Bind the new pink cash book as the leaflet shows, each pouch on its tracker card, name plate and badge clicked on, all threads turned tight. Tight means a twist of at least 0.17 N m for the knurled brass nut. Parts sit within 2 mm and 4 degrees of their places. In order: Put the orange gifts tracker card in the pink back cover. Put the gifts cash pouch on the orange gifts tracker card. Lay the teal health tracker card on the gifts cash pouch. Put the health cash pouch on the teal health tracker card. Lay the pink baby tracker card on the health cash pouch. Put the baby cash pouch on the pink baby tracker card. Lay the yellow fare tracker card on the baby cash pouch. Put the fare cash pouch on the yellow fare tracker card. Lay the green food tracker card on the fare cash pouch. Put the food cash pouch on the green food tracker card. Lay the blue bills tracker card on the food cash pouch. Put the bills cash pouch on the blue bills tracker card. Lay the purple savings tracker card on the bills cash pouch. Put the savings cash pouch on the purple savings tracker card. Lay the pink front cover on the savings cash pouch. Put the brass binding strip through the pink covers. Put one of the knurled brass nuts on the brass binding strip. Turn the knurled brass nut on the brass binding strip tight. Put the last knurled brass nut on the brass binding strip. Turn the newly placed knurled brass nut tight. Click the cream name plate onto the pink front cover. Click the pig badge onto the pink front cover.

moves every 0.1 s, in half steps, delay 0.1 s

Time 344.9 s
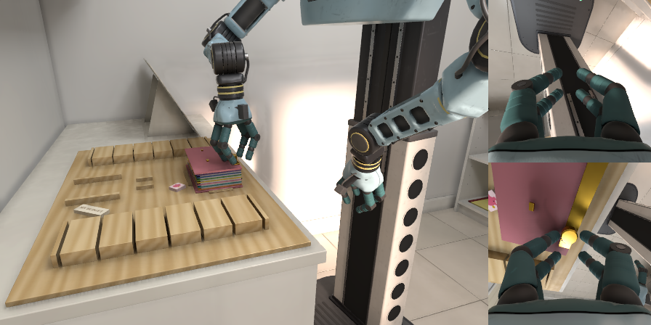C520 R492568441506600495581498558024t518480631i519521631m481520631r481480631e482505519 L567598438512588545438471573019t519518631i519482631m481482631r481518631e581504355

Rt500499500i500496500m500495500r500505500
Rt500499500i500501500m500495500r500505500
Ri500501500m500495500r500505500
Rm500495500r500505500
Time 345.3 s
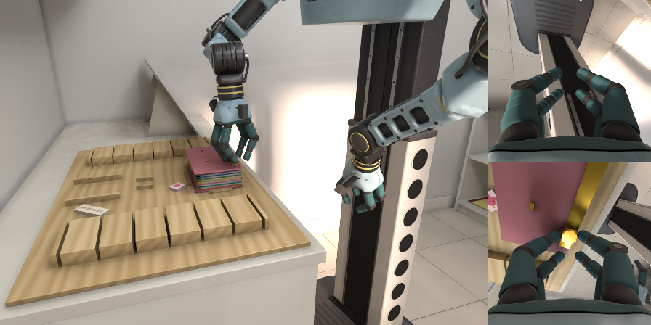C520 R492568441506600495581498558024t518480631i519520631m481515631r481485631e482505519 L567598438512588545438471573019t519518631i519482631m481482631r481518631e581504355

Rm500495500r500505500
Rm500495500r500505500
Rm500495500r500505500
Rm500495500r500505500
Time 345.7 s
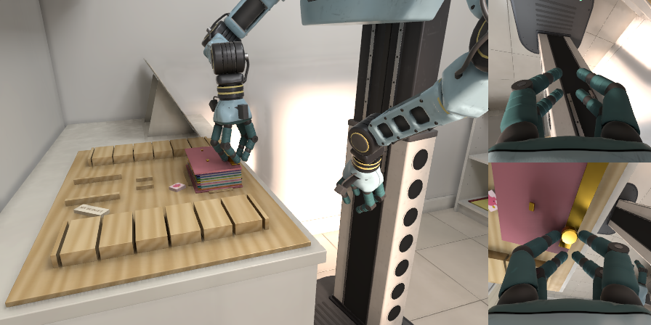C520 R492568441506600495581498558024t518480631i519520631m481510631r481490631e482505519 L567598438512588545438471573019t519518631i519482631m481482631r481518631e581504355

Rm500495500r500505500
Rt500516494i500477491m500480488r500521488
Rt500530484i500458474m500462469r500538469
Rt500538475i500450457m500455451r500545450
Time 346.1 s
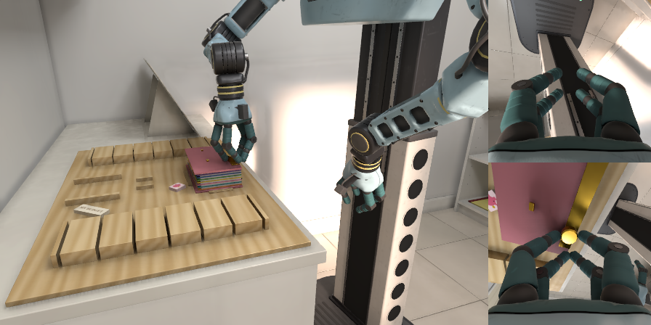C520 R492568441506600495581498558021t518481631i519518631m481506631r481494631e482505519 L567598438512588545438471573019t519518631i519482631m481482631r481518631e581504355

R502498500
R502496498500506500500t500534478r500544452
R502496498500512500500
R501496496500520500500
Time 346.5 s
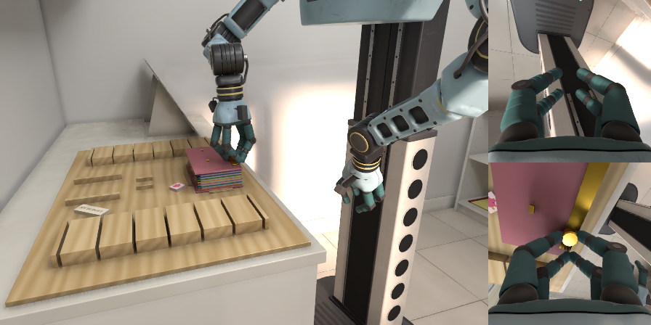C520 R492568441506600495582498558015t519485629i519516630m481504630r481496630e482505519 L566598438512588545438471573019t519518631i519482631m481482631r481518631e581504355

R499496496500528500500
R499494496500532502500
R499494496500534502500
R497494494500534502500
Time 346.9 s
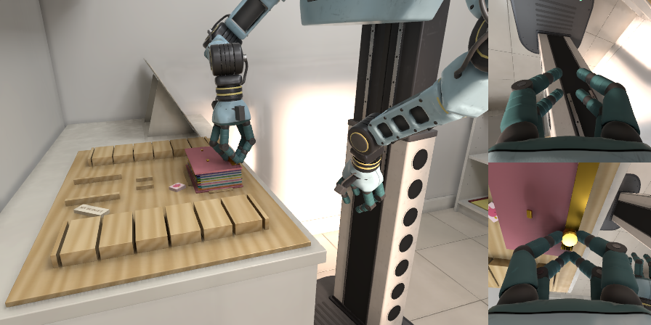C520 R491568441506600495589497546015t519485629i519516630m481504630r481496630e483506519 L567598439512588545438471573019t519518631i519482631m481482631r481518631e581504355

R497494494500532500500
R497496496500532500500
R497496496500534500500
R497494496500534502500
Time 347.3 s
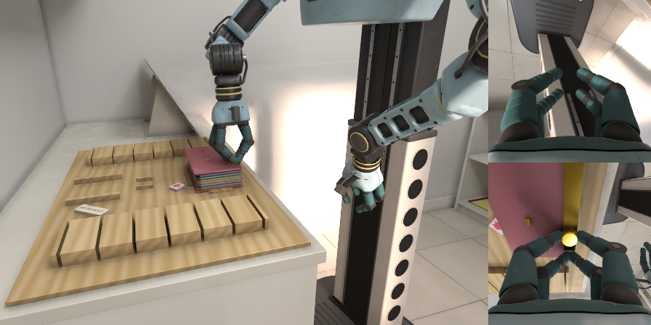C520 R490568441505600494596497527015t519485629i519516630m481504630r481496630e485508520 L567598439512588545438471573019t519518631i519482631m481482631r481518631e581504355

R497494496500534502500
R497494496500534502500
R502500500500498500500
hold
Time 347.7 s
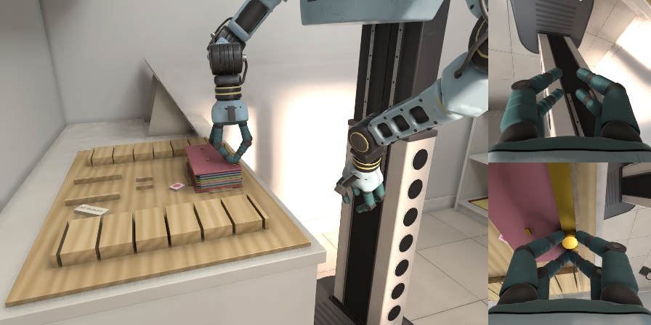C520 R490568441503600494600497509012t519487628i519514630m481504630r481496630e486508520 L567597439512588545438471573019t519518631i519482631m481482631r481518631e581504355

R504500497t500531480
hold
hold
hold
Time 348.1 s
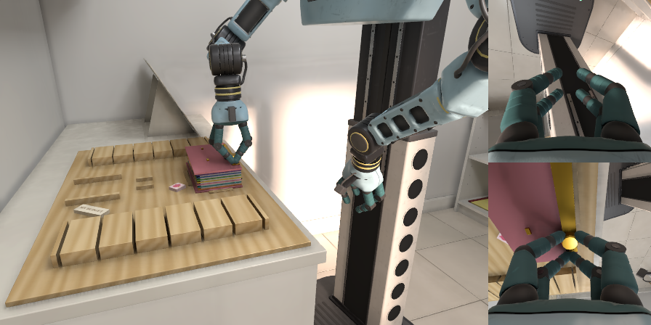C520 R490569441504600494599497516011t519487628i519514630m481504630r481496630e485508520 L567598439512588545438471573019t519518631i519482631m481482631r481518631e581504355

R502500500
hold
hold
hold
Rt499529482i500455460m500457455r500543455
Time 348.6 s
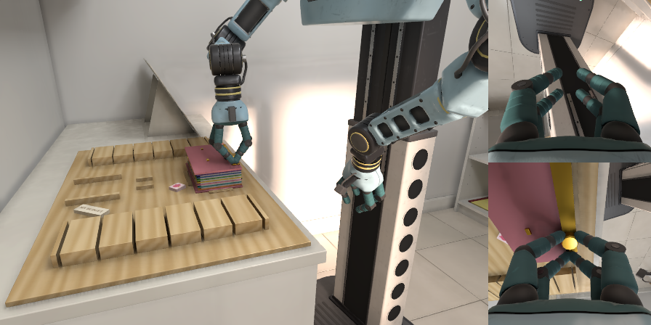C520 R490569441504600494599497516011t519487628i519514629m481505630r481496630e485508521 L567598439512588545438471573019t519518631i519482631m481482631r481518631e581504355

Rt499515493i500474485m500474483r500526483
Rt500499500i500501500m500501500r500499500
Rt500498500i500503500m500504500r500496500
Rt500497500i500504500m500506500r500493500
Rt500491501i500508500m500516500r500483500
Rt500488502i500509501m500516501r500482501
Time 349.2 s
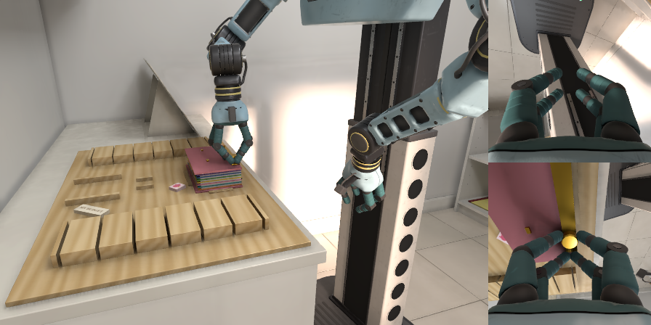C520 R490569441504600494599497516019t519483629i519518630m481510630r481491630e485508520 L567598438512588545438471573019t519518631i519482631m481482631r481518631e581504355

Ri500508501r500486501
R502498502t499498501i500502501m500506500r500493500
R502498500500492500500t499502501i500499500r500498500
R504498499500480500500t499504501i500498500
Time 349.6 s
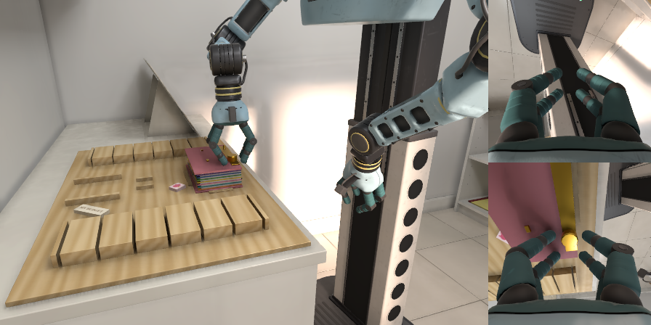C520 R490569441504600494599497516036t519473631i519526631m481523631r481476631e485508520 L567598438512588545438471573019t519518631i519482631m481482631r481518631e581504355

R508498499500460500500t500502500
R511500502500442500500t500501500
R511500502500438500500m500499500
R509500505500444500500
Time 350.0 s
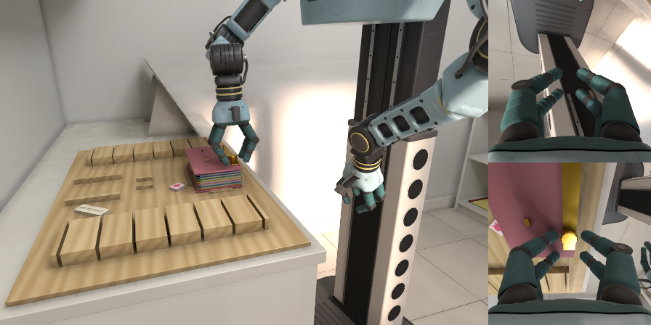C520 R491568441505600495594497535031t518476631i519524631m481524631r481476631e484507519 L567598438512588545438471573019t519518631i519482631m481482631r481518631e581504355

R507498503500462500500
R505494503500478500500
hold
hold
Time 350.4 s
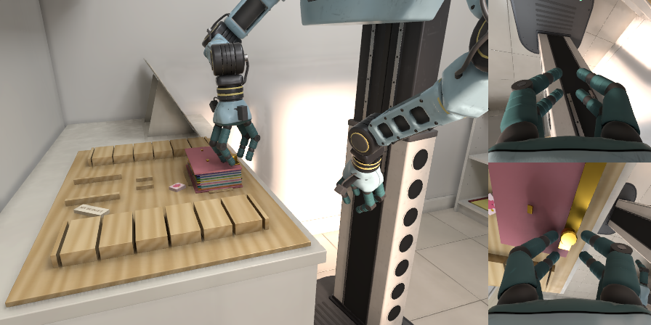C520 R492568441506600497581497558031t518476631i519524631m481523631r481476631e482505519 L567598438512588545438471573019t519518631i519482631m481482631r481518631e581504355

hold
hold
R500498498
R501498496
hold
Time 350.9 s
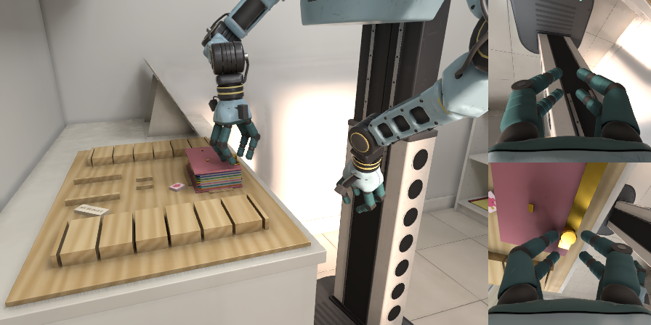C520 R492568441506600497581497559031t518476631i519524631m481523631r481476631e482505518 L567598438512588545438471573019t519518631i519482631m481482631r481518631e581504355

hold
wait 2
Rt500505500i500495500m500495500r500505500
hold
Rt500505500m500495500r500505500
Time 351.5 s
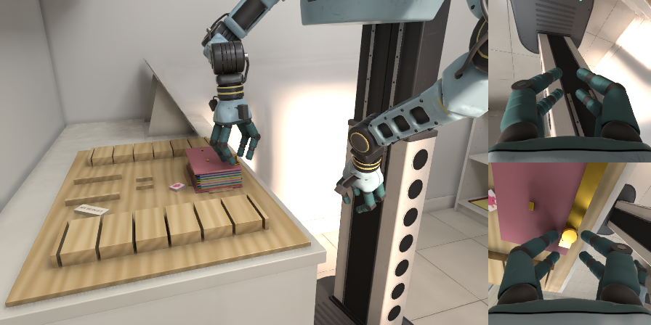C520 R492568441506600497581497558030t518477631i519523631m481523631r481477631e482505518 L567598438512588545438471573019t519518631i519482631m481482631r481518631e581504355

Rt500505500i500495500m500495500r500505500
Rt500501500i500495500m500495500r500505500
Ri500501500m500495500r500505500
Rt500499499m500495500r500505500
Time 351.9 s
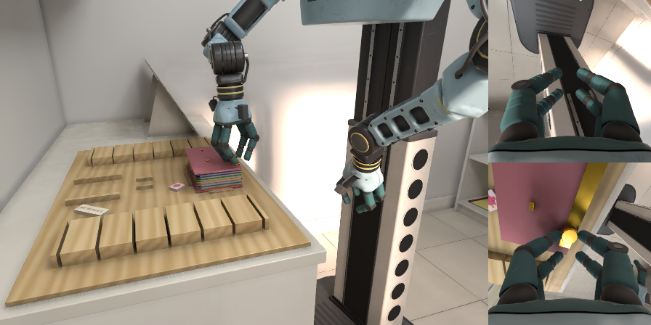C520 R492568441506600497581497558022t518481632i519519632m481516631r481483631e482505518 L567598438512588545438471573019t519518631i519482631m481482631r481518631e581504355

Ri500501499m500495500r500505500
Rm500495500r500505500
Rm500495500r500505500
Rm500495500r500505500
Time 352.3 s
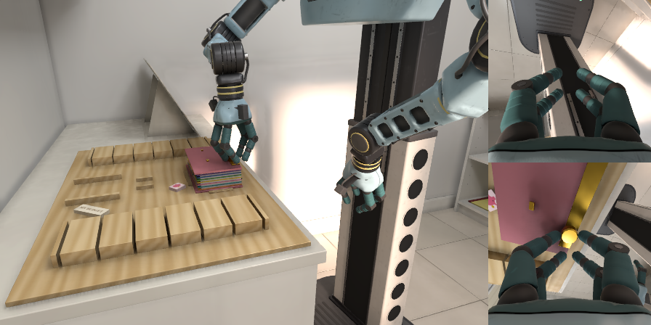C520 R492568441506600497581497558024t518480631i519520631m481511631r481488631e482505518 L567598438512588545438471573019t519518631i519482631m481482631r481518631e581504355

Rm500495500r500505500
Ri500501500m500496500r500505500
Rt500514495i500479492m500480489r500520489
Rt500528486i500459476m500463470r500537470
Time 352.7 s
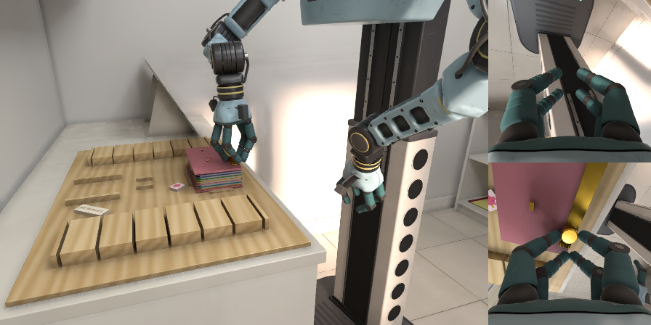C520 R492568441506600497581497558024t518480631i519520631m481507631r481493631e482505518 L567598438512588545438471573019t519518631i519482631m481482631r481518631e581504355

Rt500537476i500450458m500455450r500545450
R500498502500504500500i500452459r500544452
R500502502500500500500t500531480i500455461m500456453r500543454
R500508502t500528482i500458464
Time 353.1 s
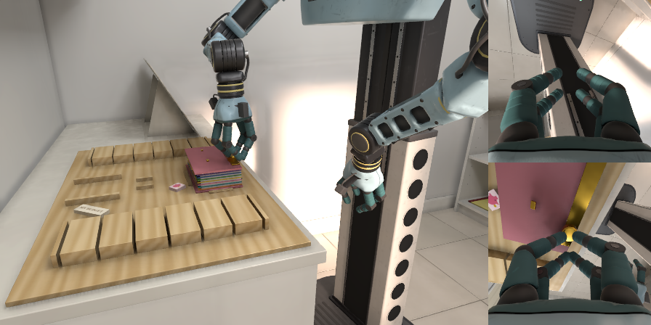C520 R492567441506600497582497558006t518489627i519511628m481504630r481496630e482505518 L567598438512588545438471573019t519518631i519482631m481482631r481518631e581504355

Ri500458463m500456452r500544453
hold
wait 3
R500500502500500500500
hold
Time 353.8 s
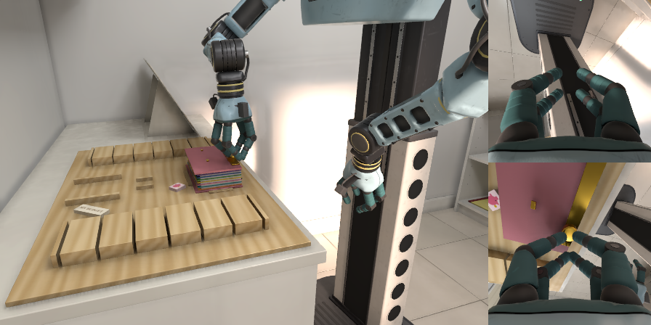C520 R492566440506600497581497558007t518489627i519512628m481504630r481496630e482505518 L567598438512588545438471573019t519518631i519482631m481482631r481518631e581504355

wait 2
R502500502500500500500
hold
Rm500457452r500543453
Rm500458452r500542453
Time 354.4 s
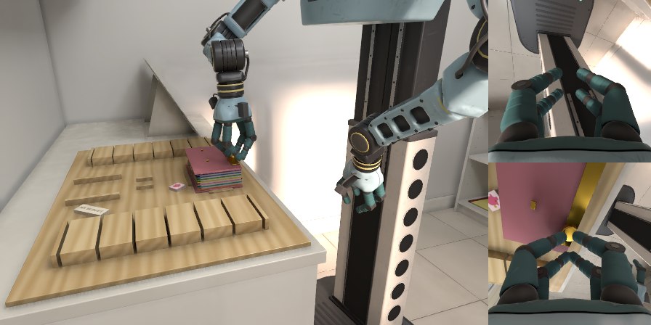C520 R492566440506600498581497558007t518489627i519511628m481504630r481496630e482505517 L567598438512588545438471573019t519518631i519482631m481482631r481518631e581504355

Rt501529481
Rt501524486i500462471m500464463r500536463
Rt501509496i500482490m500487487r500513487
Rt500492503i500506502m500516500r500485500
Rt500488504i500512503m500524503r500476503
R500500502t501485504i500515503
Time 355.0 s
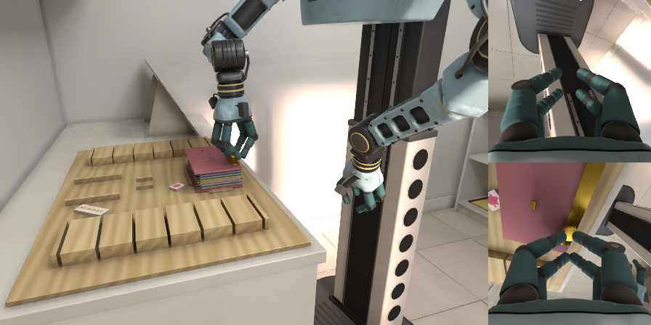C520 R492566441506600498581497559011t518485629i519513629m481513629r481487629e482505518 L567598438512588545438471573019t519518631i519482631m481482631r481518631e581504355

Rt501486503i500516503m500514502r500486502
Rt500496501i500507501m500505500
Rt500501500i500501500m500501500r500499500
R502506502i500498500m500499500r500501500
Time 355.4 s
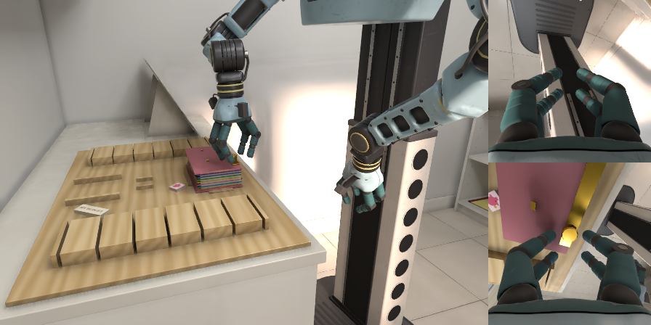C520 R492567441506600498581497558036t519474632i519526631m481527631r481473631e482505518 L567598438512588545438471573019t519518631i519482631m481482631r481518631e581504355

R502516502498500500500m500498500r500502500
R502518502t500501500i500498500
hold
Rm500499500r500501500
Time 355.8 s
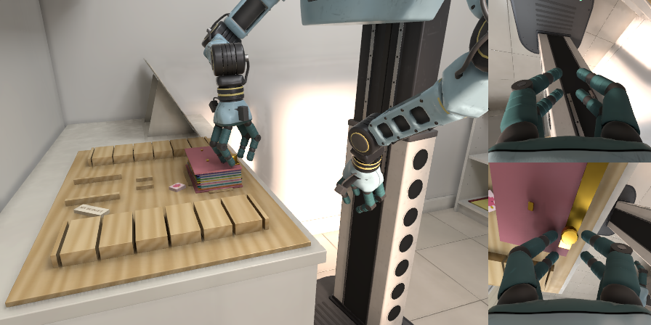C520 R492569441505600497581497558032t519476631i519524631m481525631r481475631e482505518 L567598438512588545438471573019t519518631i519482631m481482631r481518631e581504355

R502504502m500499500r500501500
R502504502500500498500r500501500
Rm500499500r500502500
Rm500499500r500501500
hold
R503502504
R503500504
hold
R503500504
hold
Rt500501500
hold
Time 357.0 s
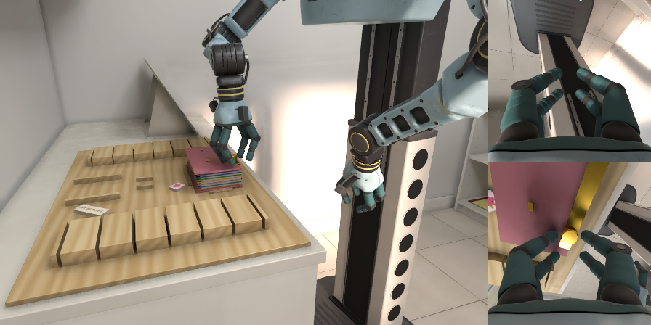C520 R492568441506600497581497559031t519476631i519524631m481524631r481476631e482505518 L567598438512588545438471573019t519518631i519482631m481482631r481518631e581504355

hold
R502500502
R502498502
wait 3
Rt500504500i500496500m500497500r500503500
Rt500505500i500495500m500495500r500505500
Rt500505500i500495500
Rt500505500i500495500m500495500r500504500
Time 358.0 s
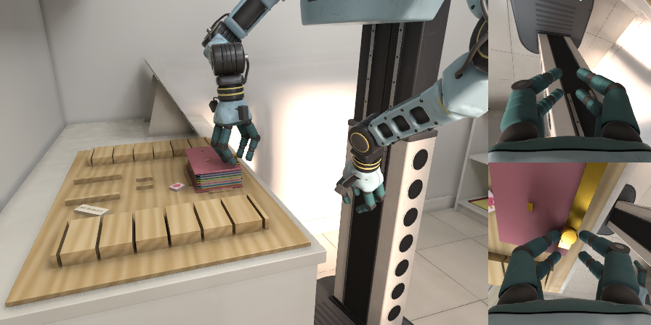C520 R492568441506600497581497558023t519481631i519520631m481520631r481480631e482505518 L567598438512588545438471573019t519518631i519482631m481482631r481518631e581504355

R502498502t500500499i500495500m500495500r500504500
Ri500499500m500495500r500504500
Rm500495500r500504500
Rm500495500r500504500
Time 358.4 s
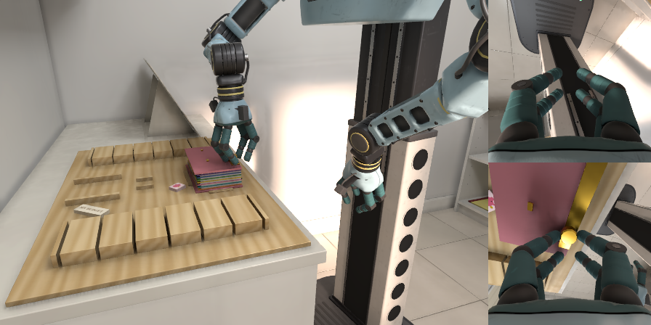C520 R492568441506600497581497558022t519480631i519518632m481516631r481483631e482505518 L567598438512588545438471573019t519518631i519482631m481482631r481518631e581504355

Rt500499500m500495500r500504500
Rm500495500r500504500
Rm500495500r500504500
Rm500495500r500504500
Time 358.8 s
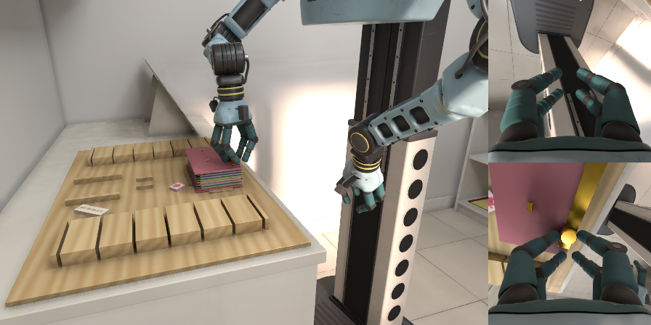C520 R492568441506600497581497558023t519479631i519518631m481510631r481488631e482505518 L567598438512588545438471573019t519518631i519482631m481482631r481518631e581504355

Rm500495500r500504500
Rt500504499i500492497m500494497r500506497
Rt500520492i500469484m500473483r500527484
Rt500533482i500454465m500460463r500541464
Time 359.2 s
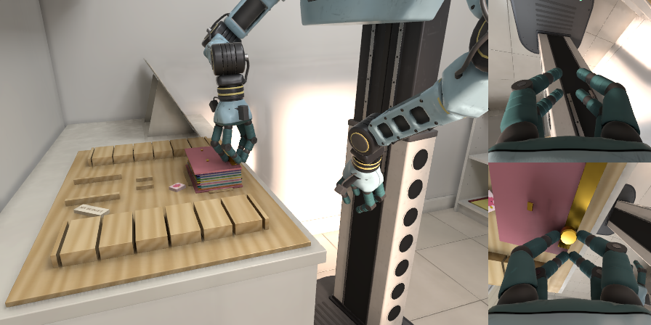C520 R492568441506600497581497558018t519481630i519516631m481504630r481493630e482505518 L567598438512588545438471573019t519518631i519482631m481482631r481518631e581504355

Rt500536476i500451455m500457453r500544455
R500498500500506500500t500535478i500452456m500458454r500543456
R500498500500512500500m500458454
R498498500500520500500
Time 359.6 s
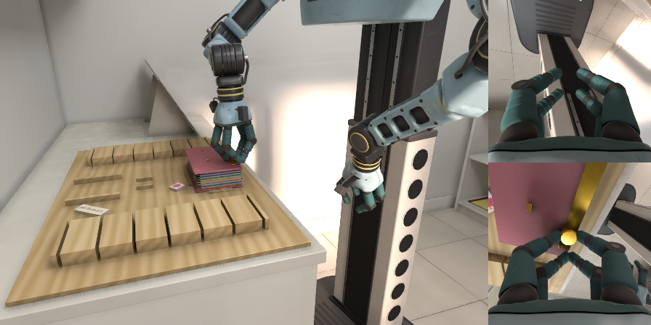C520 R492569441507600497582496557016t519483629i519515630m481503629r481494629e482506518 L567598438512588545438471573019t519518631i519482631m481482631r481518631e581504355

R498496500500526502500
R498496500500530502500
R498496498500532502500
R496496499500534500500
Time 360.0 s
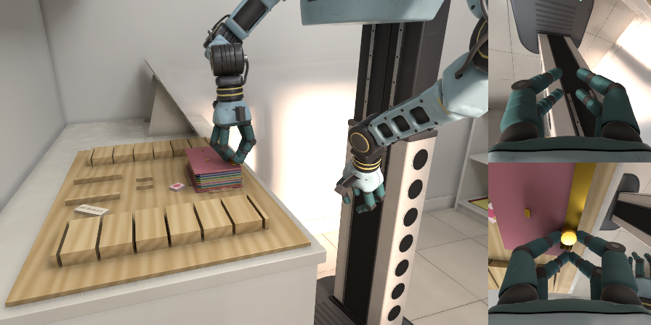C520 R492569441506600496589497545016t518483629i519515630m481503629r481494629e483506519 L567598438512588545438471573019t519518631i519482631m481482631r481518631e581504355

R496496499500534500500
R498498500500528500500
R498498500500520502500
R498498500500514502500
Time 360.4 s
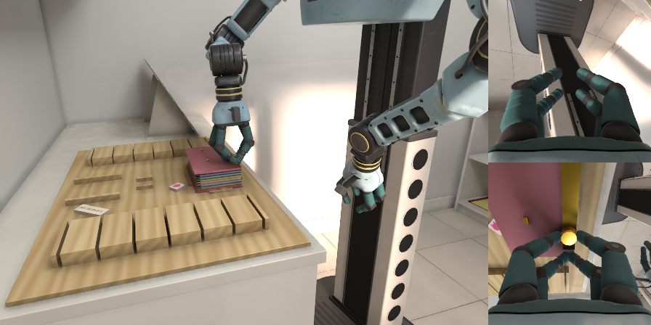C520 R491569440505600495596496529016t518483629i519515630m481503629r481494629e484507519 L567598438512588545438471573019t519518631i519482631m481482631r481518631e581504355

R498496502500512502500
R498496502500512500500
R498496502500512500500
R498498500500518500500
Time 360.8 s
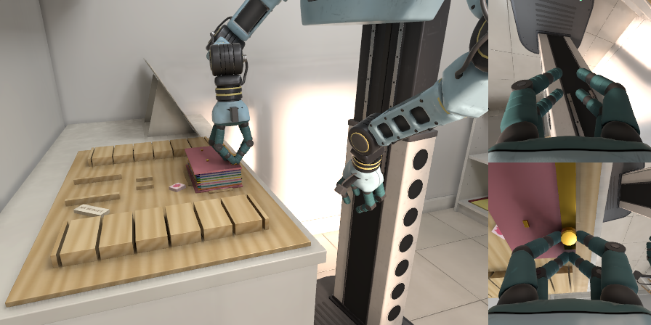C520 R490569440505600495597496522016t518483629i519515630m481503629r481494629e485508519 L567598438512588545438471573019t519518631i519482631m481482631r481518631e581504355

R498498500500524500500
R496498501500530502500
R496496501500532502500
R496496501500534502500i500451455
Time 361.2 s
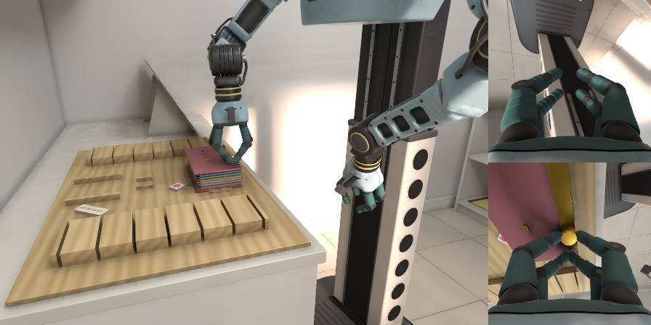C520 R490569440504600494600497507016t518483629i519515630m481503629r481494629e486509520 L567598438512588545438471573019t519518631i519482631m481482631r481518631e581504355

R494498503500534500500
R494498503500534500500
R494498503500532500500
R496498503500524500500
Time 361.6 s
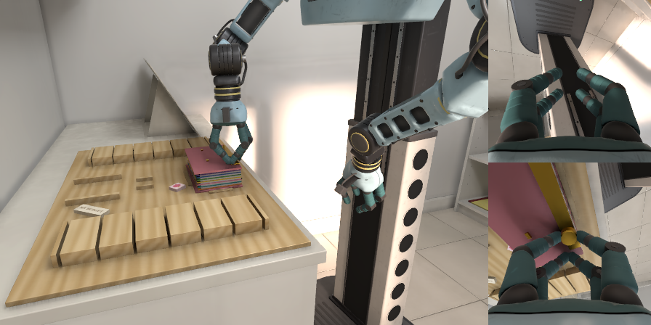C520 R489569440503600493599496490016t518483629i519515630m481503629r481494629e487510520 L567598438512588545438471573019t519518631i519482631m481482631r481518631e581504355

hold
R498498502500508502500
hold
hold
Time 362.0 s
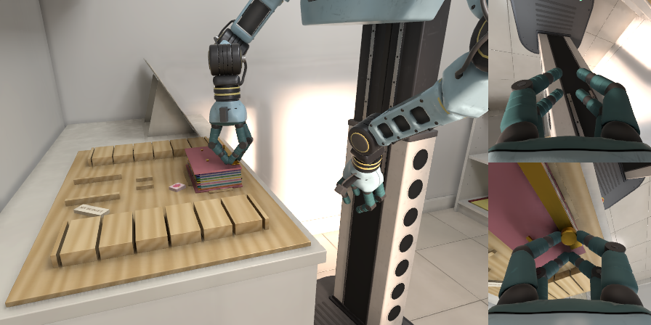C520 R489569440502600493598497482016t518483629i519515630m481503629r481494629e488510520 L567598438512588545438471573019t519518631i519482631m481482631r481518631e581504355

hold
R500498502500500500500
Rt501520491i499467480m500471479r500529480
Rt500502500i500497499m500497499r500503499
Rt500498500i500502500m500502500r500498500
Rt500496500i500504500m500504500r500496500
R500498502t500493500i500505500m500511500r500489500
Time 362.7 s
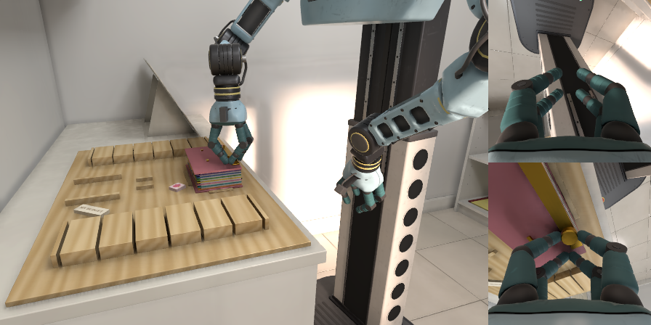C520 R489569440502600493598497482021t518481630i519518631m481506630r481492630e488510520 L567598438512588545438471573019t519518631i519482631m481482631r481518631e581504355

Rt501491501i500506500m500516501r500487501
Rt501496501r500488501
Rt501501501i500502500m500510501r500492501
R502500502500494500500
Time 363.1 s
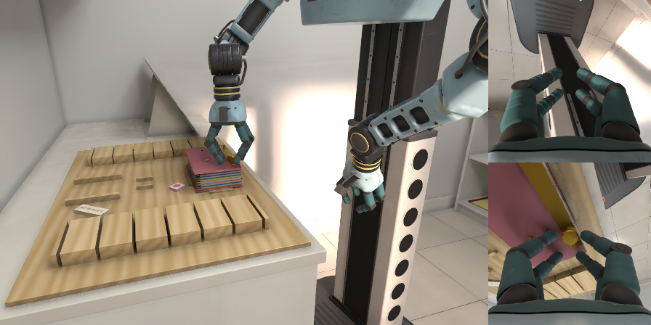C520 R488568440502600493598497481034t518474630i519524631m481520631r481480631e488510520 L567598438512588545438471573019t519518631i519482631m481482631r481518631e581504355

R504500501500480500500
R508498501500460500500
R512498500500438500500m500501500
R514498502500422500500
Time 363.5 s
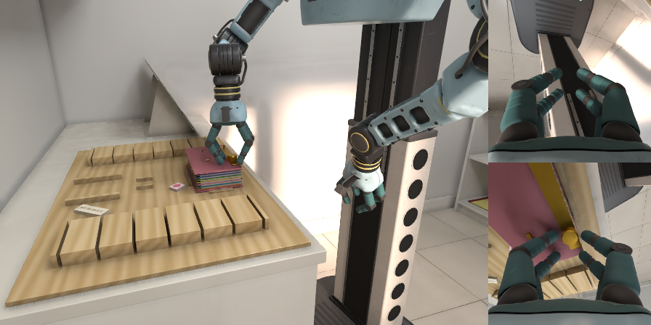C520 R490568440503600494600497500031t519477631i519524631m481523631r481477631e487509520 L567598438512588545438471573019t519518631i519482631m481482631r481518631e581504355

R514500502500414500500
R513500504500418500500
R511500504500430500500
R509496505500450500500
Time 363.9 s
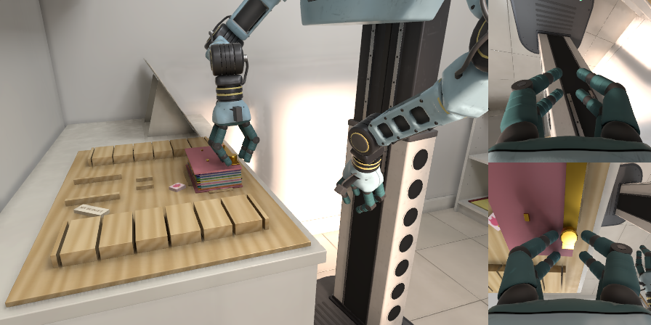C520 R491568440505600496591497541031t519477631i519524631m481523631r481477631e484507519 L567598438512588545438471573019t519518631i519482631m481482631r481518631e581504355

R505492503500472500500
R505490503
R502494502500496500500
hold
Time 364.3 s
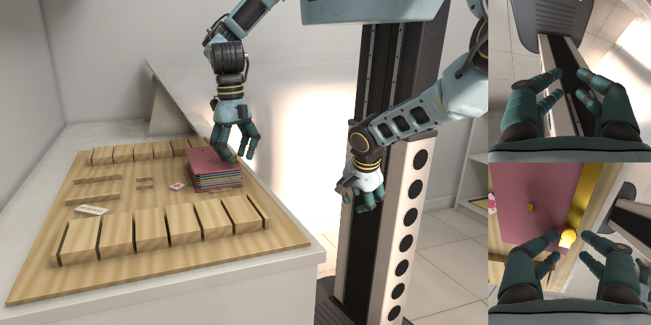C520 R492567441506600497583497556031t519477631i519524631m481523631r481477631e482505518 L567598438512588545438471573019t519518631i519482631m481482631r481518631e581504355

hold
hold
R498500500
hold
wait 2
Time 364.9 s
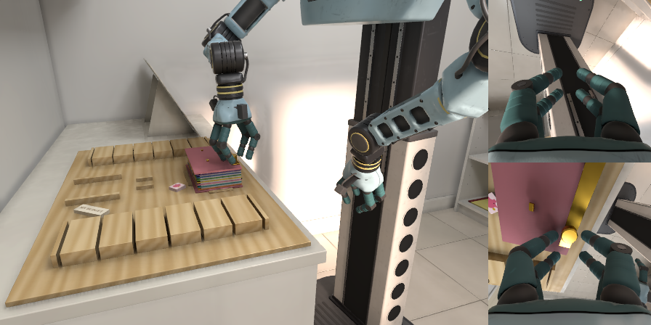C520 R492567441506600497583497556031t519477631i519524631m481523631r481477631e482505518 L567598438512588545438471573019t519518631i519482631m481482631r481518631e581504355

hold
Rt500504500i500495500m500495500r500505500
hold
Rt500504500i500495500m500495500
Rt500504500i500495500m500495500r500505500
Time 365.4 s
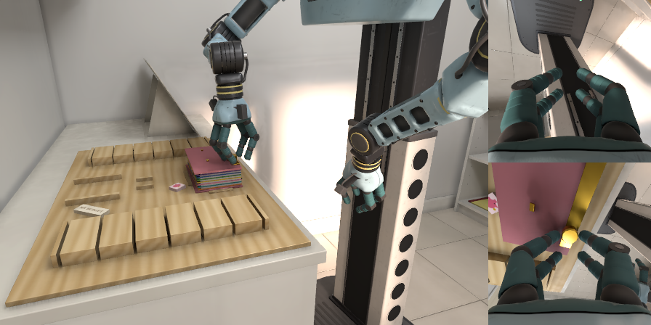C520 R492567441506600497583497556024t519480631i519520631m481520631r481481631e482505518 L567598438512588545438471573019t519518631i519482631m481482631r481518631e581504355

Rt500504500i500499500m500495500r500505500
Rt500499500m500495500r500505500
Rt500499500m500495500r500505500
Rm500495500r500505500
